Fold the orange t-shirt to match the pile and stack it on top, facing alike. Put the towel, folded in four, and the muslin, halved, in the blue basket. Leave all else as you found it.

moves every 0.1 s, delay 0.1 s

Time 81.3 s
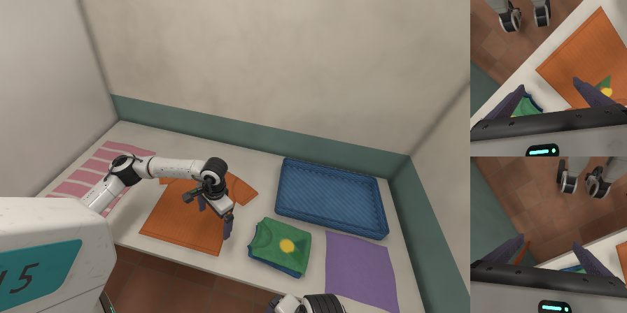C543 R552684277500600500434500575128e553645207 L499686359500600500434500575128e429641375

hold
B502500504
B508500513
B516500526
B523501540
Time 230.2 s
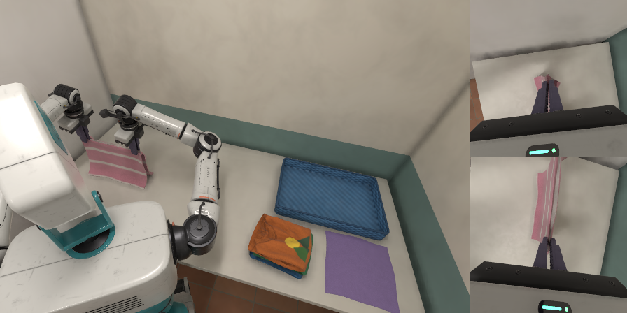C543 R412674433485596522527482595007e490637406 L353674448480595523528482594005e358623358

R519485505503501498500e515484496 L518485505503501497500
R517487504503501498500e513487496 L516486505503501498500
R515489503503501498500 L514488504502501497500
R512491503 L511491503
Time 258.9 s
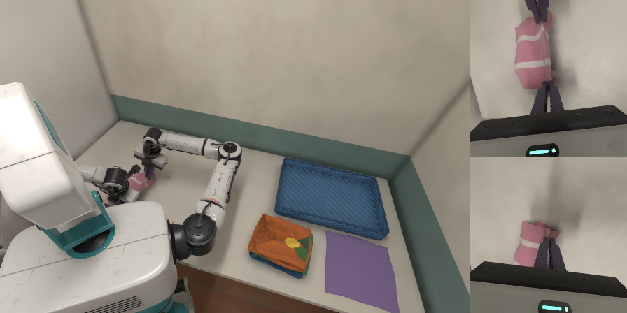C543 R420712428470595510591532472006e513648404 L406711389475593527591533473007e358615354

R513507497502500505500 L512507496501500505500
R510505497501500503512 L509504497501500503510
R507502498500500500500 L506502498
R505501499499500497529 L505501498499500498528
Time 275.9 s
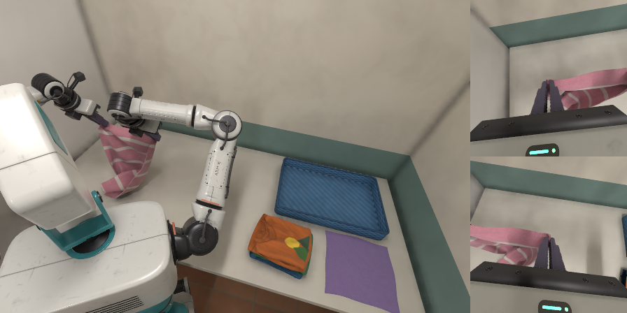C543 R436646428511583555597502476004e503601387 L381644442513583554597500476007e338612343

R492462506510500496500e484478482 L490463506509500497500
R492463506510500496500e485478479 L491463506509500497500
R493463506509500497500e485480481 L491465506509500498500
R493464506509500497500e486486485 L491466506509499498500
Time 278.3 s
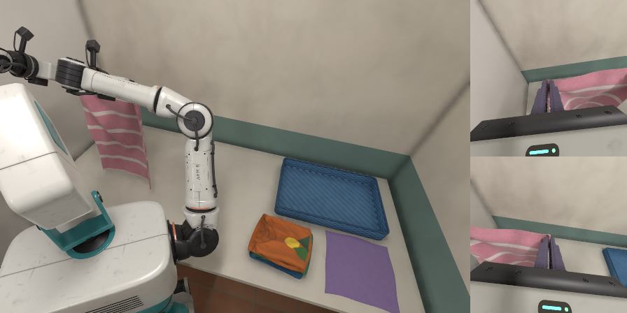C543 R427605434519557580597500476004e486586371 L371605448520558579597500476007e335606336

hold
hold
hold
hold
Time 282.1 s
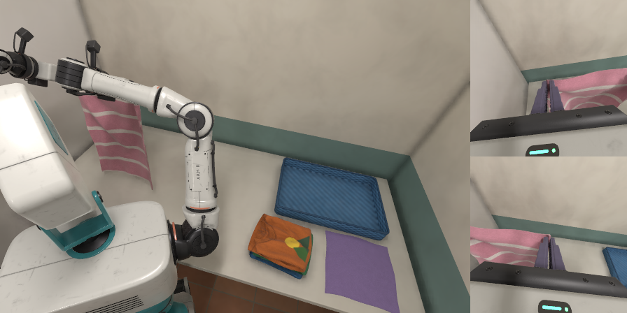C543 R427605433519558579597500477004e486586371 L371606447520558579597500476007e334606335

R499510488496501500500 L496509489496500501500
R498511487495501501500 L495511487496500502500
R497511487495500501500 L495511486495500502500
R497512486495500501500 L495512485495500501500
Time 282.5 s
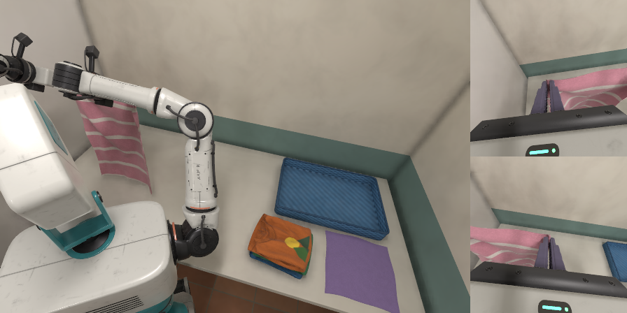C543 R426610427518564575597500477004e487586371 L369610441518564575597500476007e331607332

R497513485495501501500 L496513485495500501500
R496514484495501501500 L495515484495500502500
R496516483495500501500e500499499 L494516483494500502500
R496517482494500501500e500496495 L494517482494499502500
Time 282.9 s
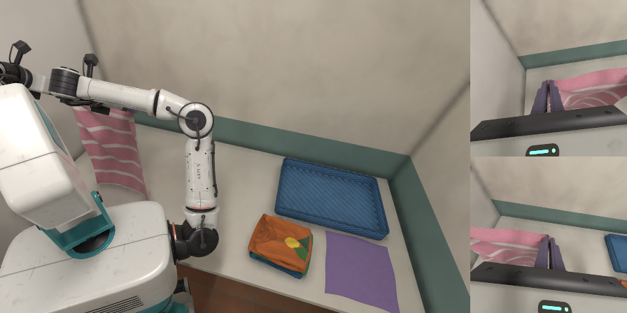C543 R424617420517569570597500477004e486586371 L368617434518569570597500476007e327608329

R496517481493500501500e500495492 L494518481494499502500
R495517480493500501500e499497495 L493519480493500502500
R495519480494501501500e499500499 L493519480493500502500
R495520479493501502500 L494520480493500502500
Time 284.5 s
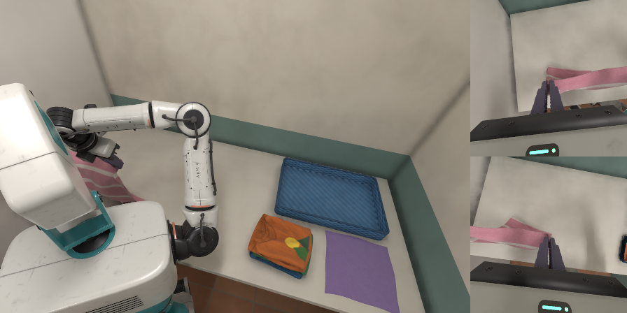C543 R416651384509593536597500476004e483589375 L359651398509593536597500476007e314615316

R494522477491500502500 L493523477491500502500
R495520479491500502500 L493520479491500502500
R496518482492500502500 L494517482492500503500e498500496
R497514486494500501500 L496514485494500502500
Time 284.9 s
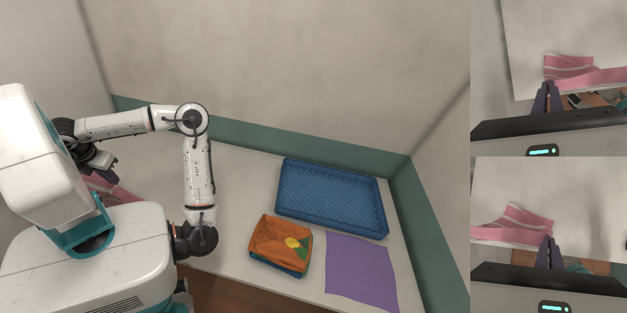C543 R413660375506597525597500477004e482591378 L357659389506597524597500476007e312617314

R498510489495500501500 L497510489496500501500
R498506493 L498506494497500501500
hold
hold
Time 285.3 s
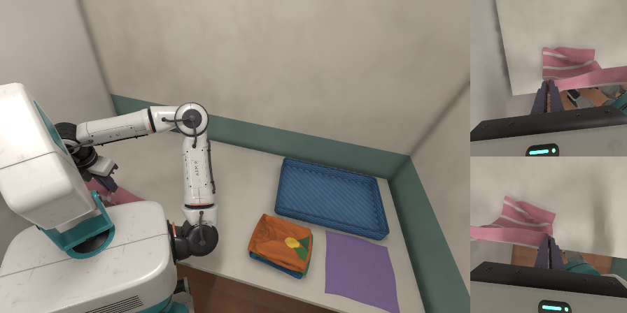C543 R413662372505598521597500477004e482592379 L356662386505598520597499477007e312617313

L499500500
hold
hold
hold
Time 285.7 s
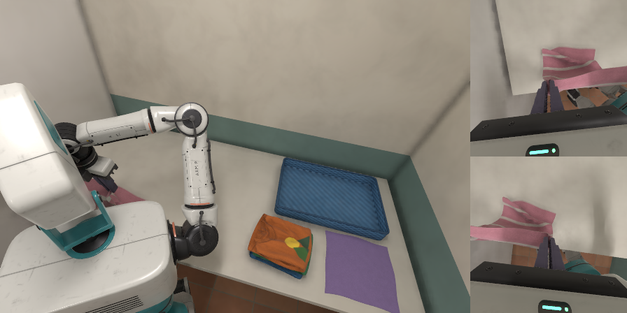C543 R413662372504598521597500477004e482592379 L356662386505598520597499477007e312617313

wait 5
R503494504500500499500 L501494504501500500500
R504488509501500499500 L503488509502500500500
R506483512503501499500 L505483512503500500500
R507480514503500498500 L506480514503500500500
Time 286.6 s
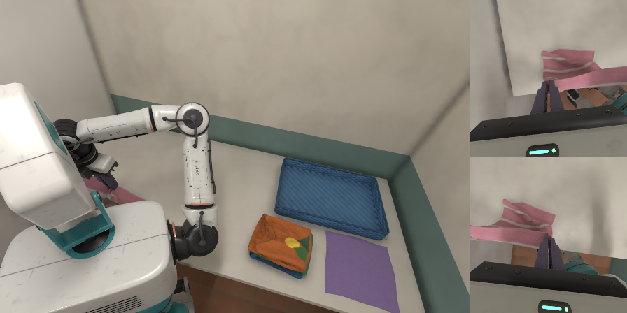C543 R414659374505597522597500477004e483592379 L357659389506597522597499477007e314615315

R508477516503500498500 L507477516503500500500
R509475518504500498500 L508474518504500499500
R509472520505500498500 L509472519505501499500
R510470520505500498500e507493491 L509471520505501499500
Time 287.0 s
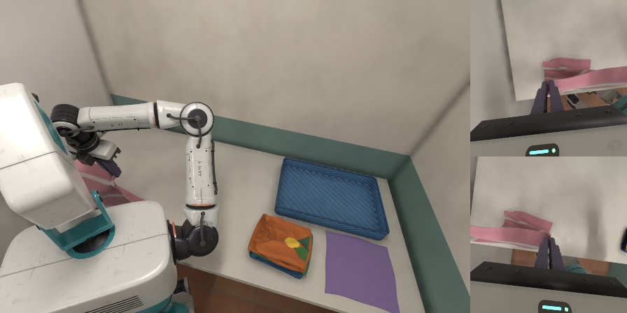C543 R417648382507596527597500477004e486590377 L360648396507596527597499477007e318611320

R511470522505501498500 L509470522505500499500
R511471523505500498500 L510470523506500499500
R511472523506500498500 L510471523506500499500
R511472523507500498500 L510473523506500499500
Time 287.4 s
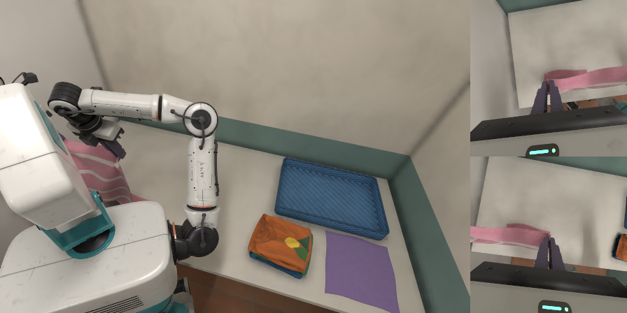C543 R421636392508594534597500477004e489588374 L364635406509594534597499476007e326606326

R511474523506500498500e502494491 L510475523507500499500
R511476523506501498500e503490486 L509476523507500499500
R511477523508501497500e502491487 L509477523508499499500
R511478523509500497500e502495491 L510478523509499498500
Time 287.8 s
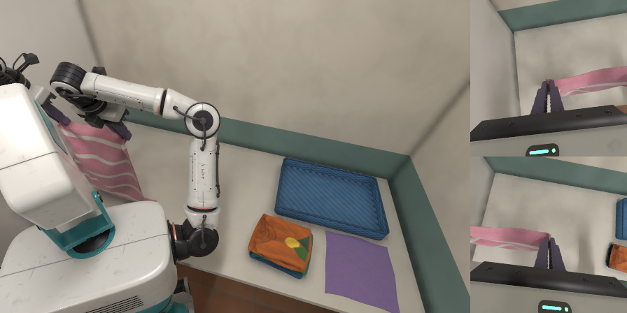C543 R425624402510590542597500476004e490585370 L368624416511590542597499476007e333602330

R512478524510500497500 L511479524510500498500
R512478525511500497500 L511479525510500498500
R512478525511500496500 L511479525511500497500
R513479526512500496500 L511480526512500497500
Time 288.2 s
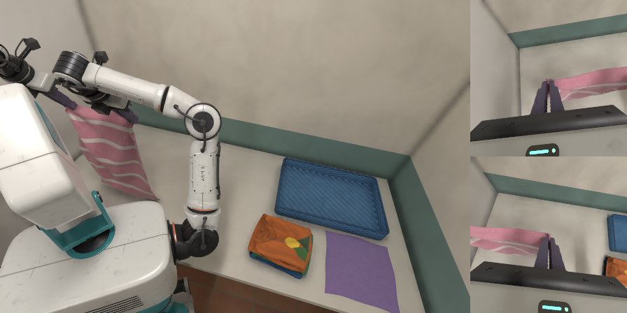C543 R429615412513582555597500477004e491584368 L373615426514583554597500476007e338601333

R513481527513500496500 L511481526513500497500
R513483527513500496500 L512483526513500497500
R512485526512500497500 L511486527512500497500e503500502
R512488526511500497500 L511489527512500497500
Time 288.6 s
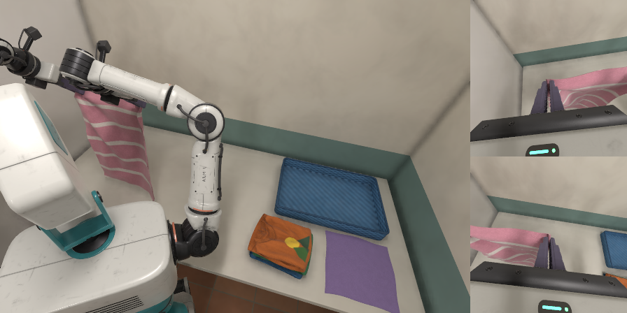C543 R434608422516572568597500477004e493583367 L377608436517572567597500476007e340601335

R513490528511501497500 L511491527512500497500
R513492530512501496500 L511494529511500497500
R512494532512500496500 L511494532511499497500
R513494533512500496500 L512494533512499497500
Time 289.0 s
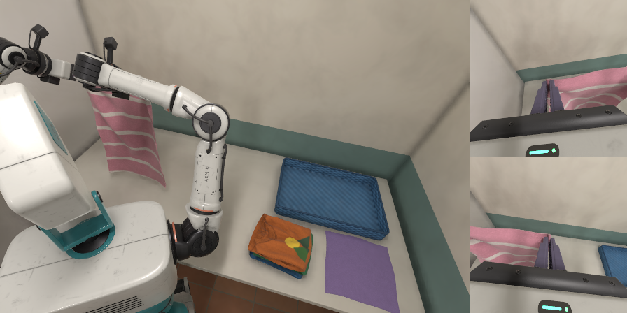C543 R439603436520557580597500476004e498584368 L383603450520558579597500476007e343603339

R514494534512500497500 L512494533513500497500
R513494534512500497500 L512495533512500497500
R512495533511500496500 L511495533511500497500
R512495530511500496500 L511496531511500497500
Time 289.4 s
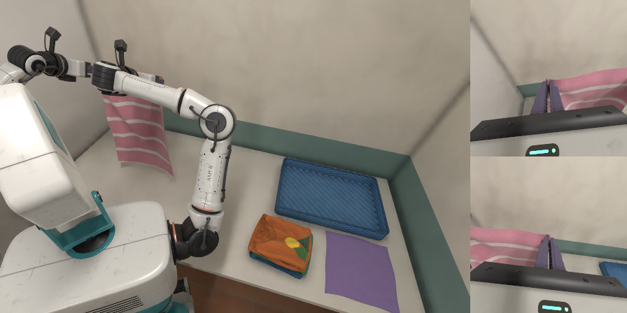C543 R444601451522542588597500476004e501587372 L388601465522543588597500476007e348607345

R511495527510500497500 L509496527510500497500
R509496524508500498500 L507496523509499497500
R507497519507500498500 L506497519507499498500
R505498513505500499500 L504498514505500499500
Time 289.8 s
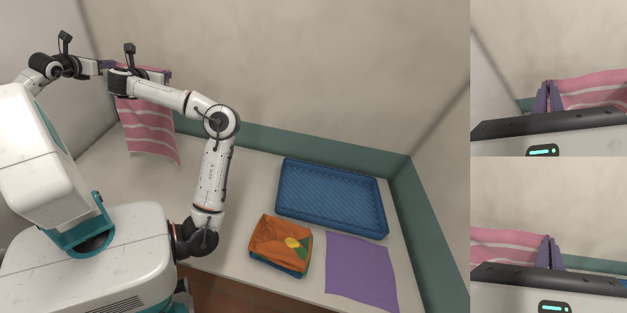C543 R448599462523530593597500476004e503589374 L392599476523530593597500476007e353611350

R503499507503500499500 L501499507
hold
hold
hold
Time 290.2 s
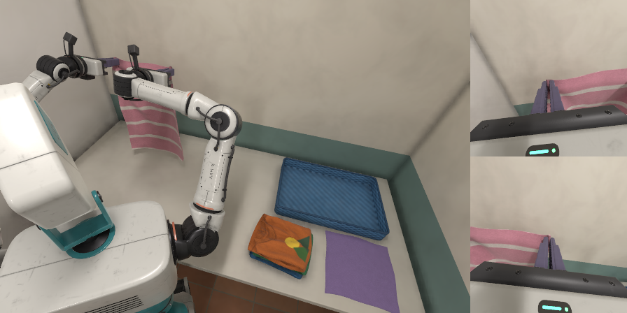C543 R449599465523526594597500476004e503589375 L393598479523527594597500476007e354612351

hold
hold
hold
hold
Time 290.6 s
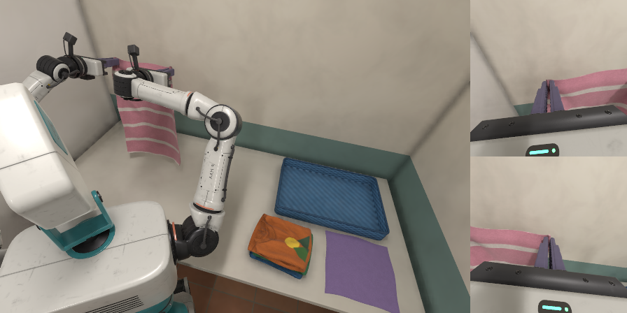C543 R449599465523526594597500476004e503589375 L393598479523526594597500476007e354612351

hold
hold
hold
hold
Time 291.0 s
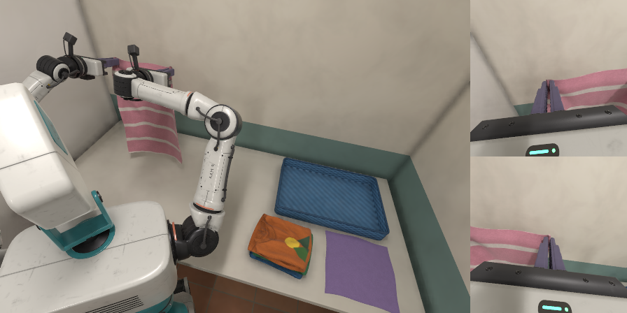C543 R449599465523526594597500476004e503589375 L393598479523526594597500476007e354612351

hold
hold
hold
hold
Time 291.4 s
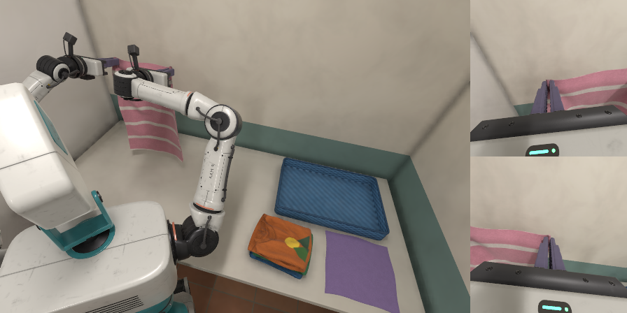C543 R449599465523526594597500476004e503589375 L393598479523526594597500476007e354612351

hold
hold
hold
hold
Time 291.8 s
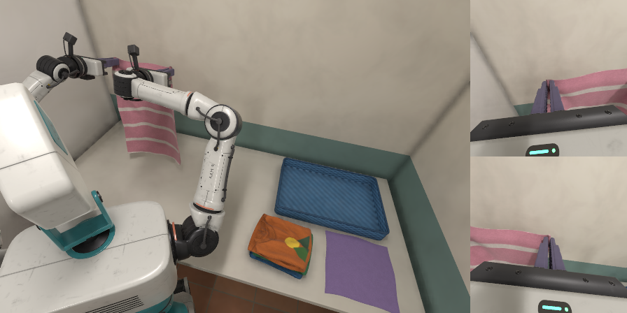C543 R449599465523526594597500476004e503589375 L393598479523526594597500476007e354612351

hold
hold
hold
hold
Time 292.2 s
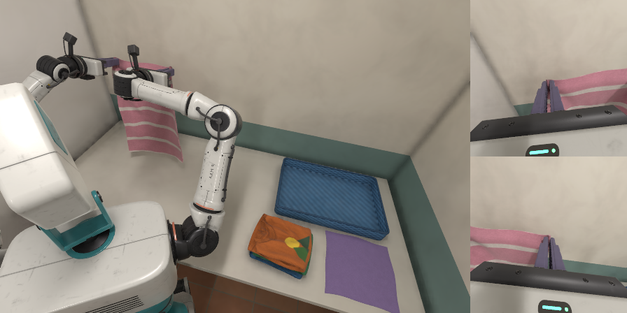C543 R449599465523526594597500476004e503589375 L392598479523526594597500476007e354612351

hold
hold
hold
hold
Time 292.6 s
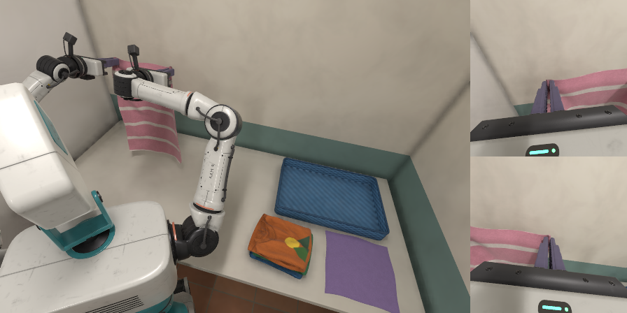C543 R449599465523526594597500476004e503589375 L392598479523526594597500476007e354612351

hold
hold
hold
hold
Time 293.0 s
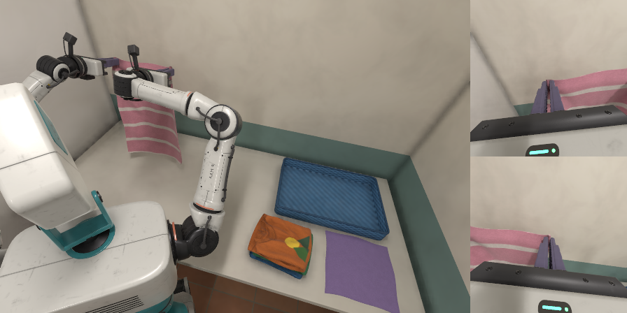C543 R449599465523526594597500476004e503589375 L392598479523526594597500476007e354612351

hold
hold
hold
hold
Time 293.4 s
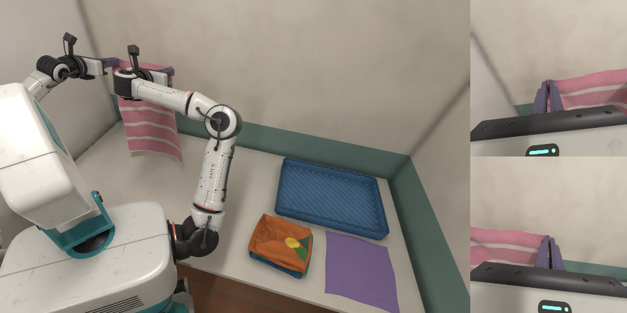C543 R449599465523526594597500476004e503589375 L392598479523526594597500476007e354612351

hold
hold
hold
hold
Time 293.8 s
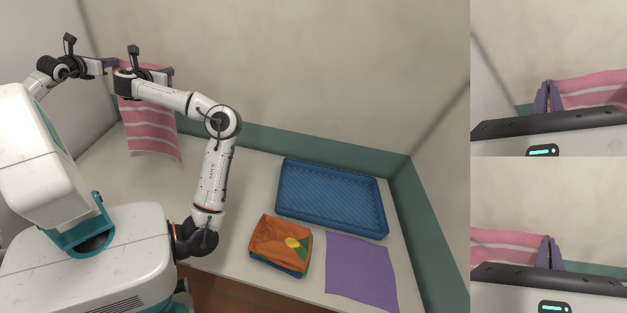C543 R449599465523526594597500476004e503589375 L392598479523526594597500476007e354612351

hold
hold
hold
hold
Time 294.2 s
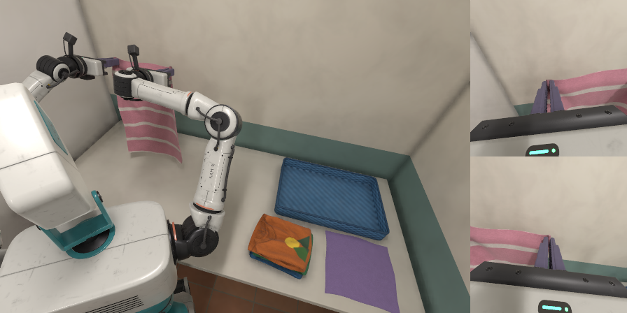C543 R449599465523526594597500476004e503589375 L392598479523526594597500476007e354612351

hold
hold
hold
hold
R499503496499500500500 L498503496499499500500
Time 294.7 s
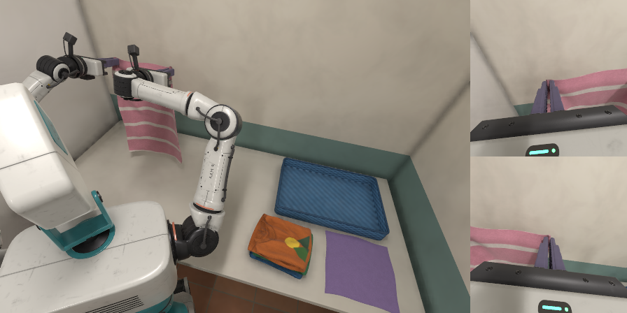C543 R449599465523526594597500476004e503589375 L392598479523526594597500476007e354612351

R498506492497500501500 L497506492497499501500
R497508488496500501500 L496508488496500502500
R497510486495500501500 L496511485495500502500
R496512484494501501500 L494514483494500502500
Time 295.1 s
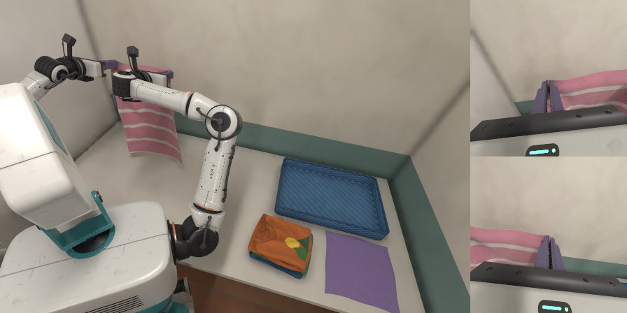C543 R448601461522530593597500477004e504589374 L392601475523531592597500476007e349611349

R496513482494501502500 L494514482493500501500
R495513480493500502500 L494514481493500502500
R495513480493500502500 L494513480493500502500
R495512480493501502500 L493513479492500502500
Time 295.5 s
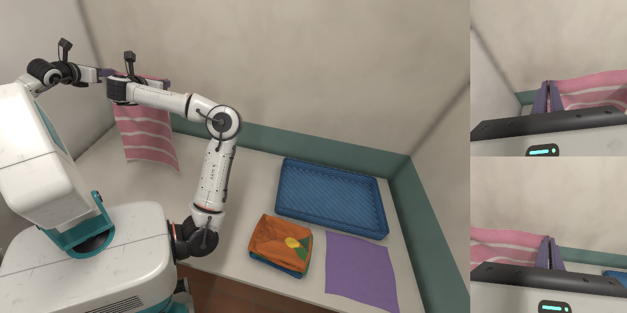C543 R446607453521540589597500477004e504588373 L390607467522539589597500476007e343609344

R495511481492501501500 L493512479492500502500
R495510481492500501500 L494510480493500502500
R495508480493500502500 L494508480493500502500
R495507479493501502500 L494508478492500503500
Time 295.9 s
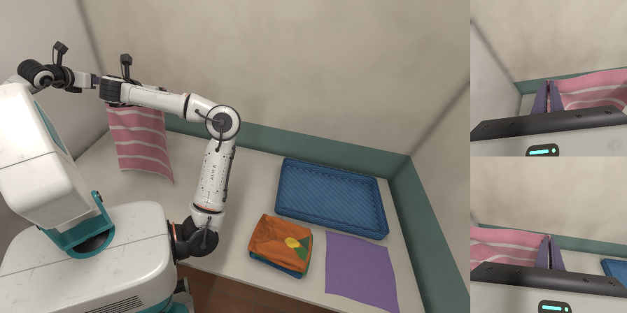C543 R444612444520550584597500477004e504588373 L388612458521549585597500476007e339608341

R495507478492501501500 L493508477492500503500
R494507478492500501500 L493507477492500502500
R494507478492500502500 L493507477491499502500
R494506478492501502500 L493507477491499503500
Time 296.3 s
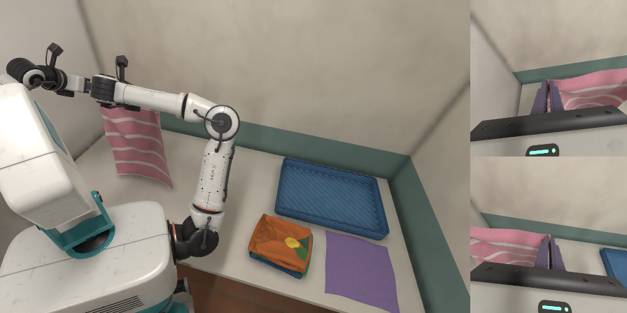C543 R442615434519559578597500477004e502587372 L385615449520559578597499476007e337606337

R495506478492501502500 L494507476492500503500
R494507477492500502500e498497495 L493508476492500503500
R494508477492500502500 L493509477491500503500
R495509478492500502500 L493509477491500503500
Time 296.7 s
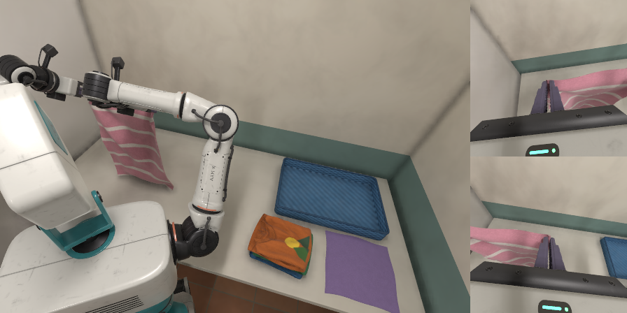C543 R439618424517569571597500477004e501586370 L383618439517568571597500476007e335604334

R495510479491500502500 L493510477491500502500
R495511479491501502500 L493511477491500502500e497495492
R494511478491501502500 L493512477491500503500
R494512478491500502500 L493512477491500503500
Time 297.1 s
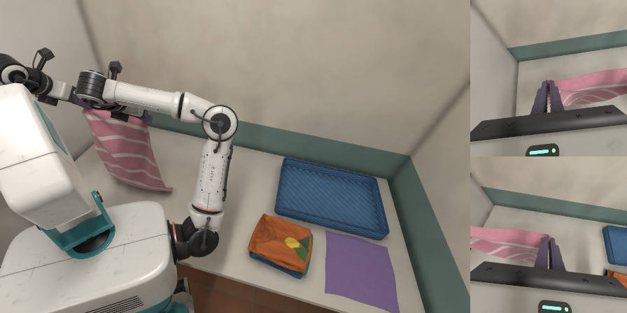C543 R437622415515577561597500476004e500586370 L380622429515577562597500476007e333603330

R495513478491500502500 L493514477490500503500
R495513479491500502500 L493515477490500503500
R495514479491501502500 L494515477491500503500
R495515478491501502500 L493515477491500503500
